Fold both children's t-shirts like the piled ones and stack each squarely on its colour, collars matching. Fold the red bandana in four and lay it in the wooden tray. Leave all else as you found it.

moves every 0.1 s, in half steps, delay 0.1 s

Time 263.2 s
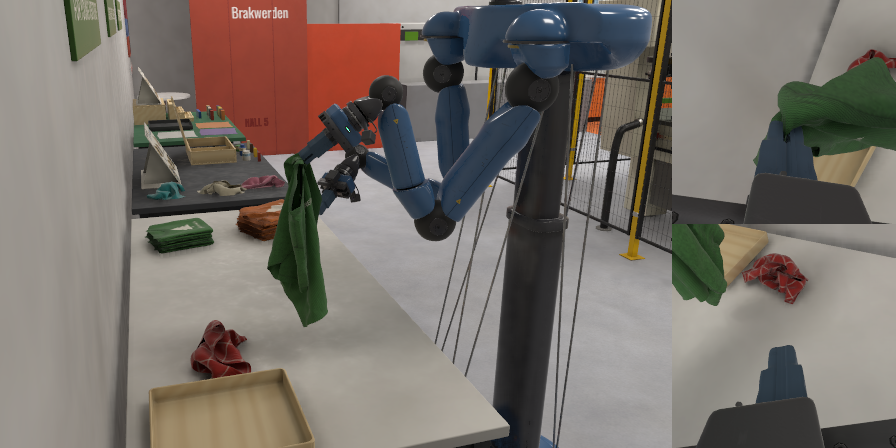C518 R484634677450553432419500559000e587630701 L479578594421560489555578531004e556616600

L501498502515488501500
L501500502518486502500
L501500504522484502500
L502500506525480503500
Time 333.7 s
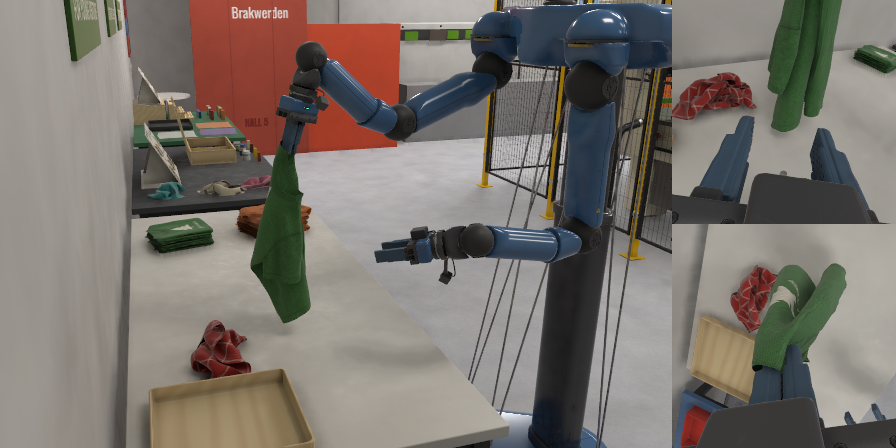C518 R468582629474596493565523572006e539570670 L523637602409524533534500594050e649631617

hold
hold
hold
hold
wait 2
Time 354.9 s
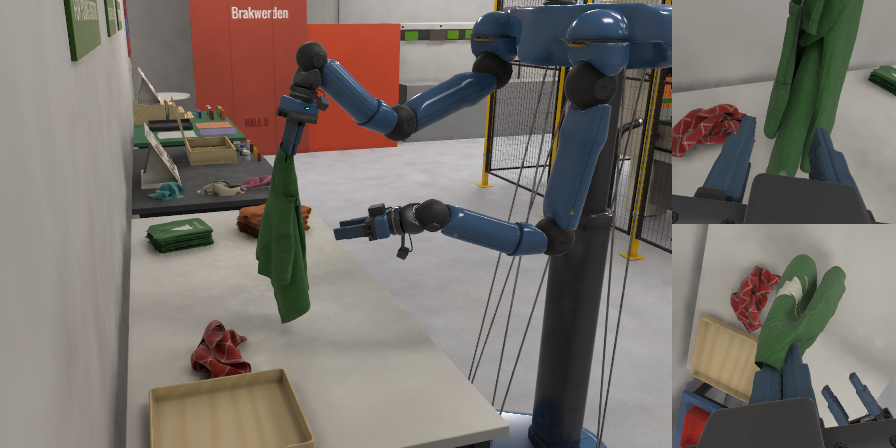C518 R468582629474596493565523572006e539570670 L498626612406524525526500597047e630630612

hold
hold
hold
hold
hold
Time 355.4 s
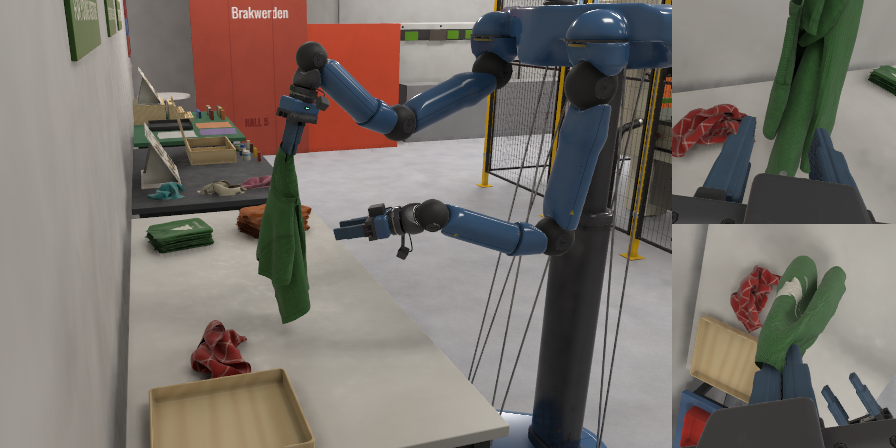C518 R468582629474596493565523572006e539570670 L498626612406524525526500597047e630630612

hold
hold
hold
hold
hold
R500498500
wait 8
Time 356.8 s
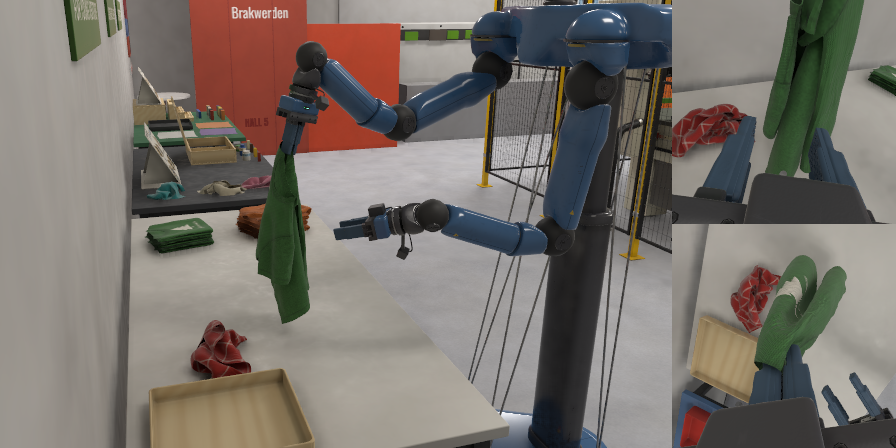C518 R468582629474596493565523572006e539570670 L498626612406524525526500597047e630630612

hold
hold
hold
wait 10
L479502508500500500497
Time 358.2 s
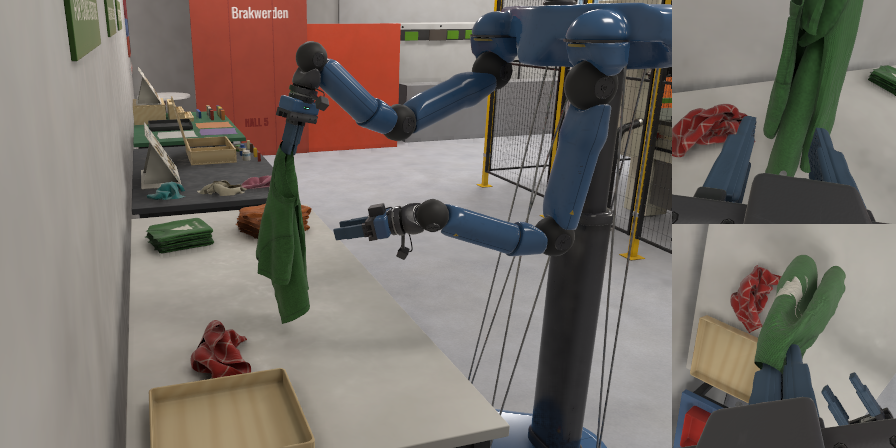C518 R468582629474596493565523572006e539570670 L498626612406524525526500597047e630630612

L456506515
L444506517
L444506517500500500496
L446506516
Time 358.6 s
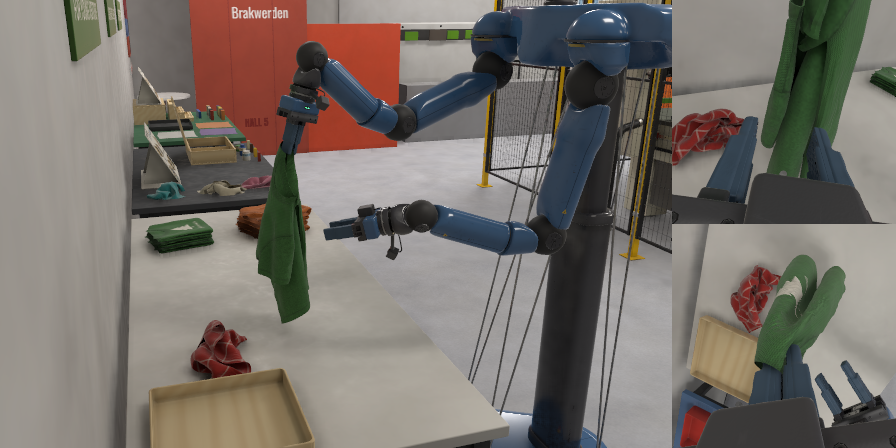C518 R468582629474596493565523572006e539570670 L491628615406524525526500597044e623629612

L452506514
L474502510
L493498503
L502498499
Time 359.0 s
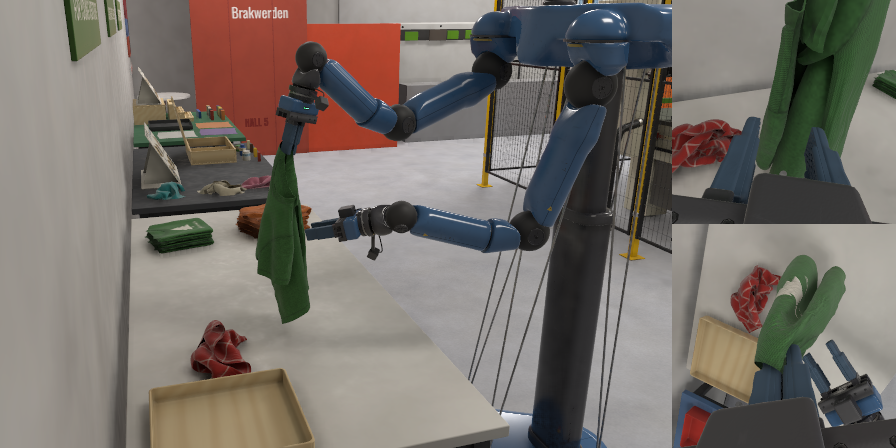C518 R468582629474596493565523572006e539570670 L481629618406524525526500597040e615627611

hold
hold
hold
hold
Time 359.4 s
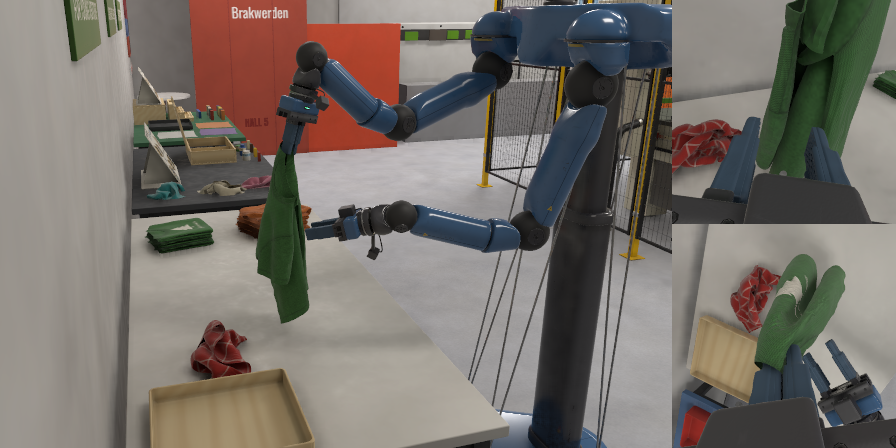C518 R468582629474596493565523572006e539570670 L481629618406524525526500597040e615627611

hold
hold
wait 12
L492500501498498501500
L482502503498496501500
